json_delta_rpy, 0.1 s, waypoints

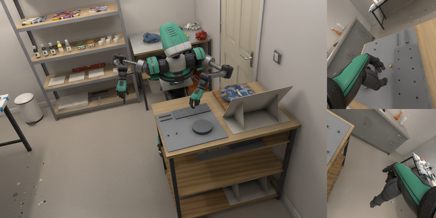R 400 -476 178, -1 -1 -100, 94 -35 0, 70, tips 15 -12 123, 16 102 125, 6 44 74, -10 40 66, -22 39 60. L 575 8 100, -2 0 -100, -51 86 1, 24, tips 15 -27 124, 24 -66 125, 6 -66 125, -10 -40 66, -21 -39 59. Base. Camera 2096 -413 1246, -80 10 -59, 21 97 -12

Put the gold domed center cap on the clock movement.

{"right": {"position": {"x": 0.4, "y": 0.4, "z": -0.7}, "rotation": {"roll": 0.1, "pitch": 0.0, "yaw": 0.0}, "thumb": {"thumb_x": 0.4, "thumb_y": 0.4, "thumb_z": 0.0}, "index": {"index_x": -0.1, "index_y": 2.9, "index_z": -1.1}, "middle": {"middle_x": 0.1, "middle_y": -0.1, "middle_z": 0.7}, "ring": {"ring_x": 0.0, "ring_y": 0.0, "ring_z": -0.1}, "little": {"little_x": 0.2, "little_y": 0.0, "little_z": -0.1}}, "left": {"position": {"x": 7.1, "y": -25.8, "z": -8.8}, "rotation": {"roll": -0.3, "pitch": -0.6, "yaw": -5.4}, "thumb": {"thumb_x": 0.0, "thumb_y": -0.5, "thumb_z": 0.0}, "index": {"index_x": 0.0, "index_y": -0.2, "index_z": 0.1}, "middle": {"middle_x": 0.0, "middle_y": 0.7, "middle_z": -0.2}, "ring": {"ring_x": -0.1, "ring_y": -0.1, "ring_z": -0.6}, "little": {"little_x": 0.6, "little_y": 0.0, "little_z": 0.0}}, "base": {"forward": 0.3, "left": 0.5, "turn_left": 0.0}}
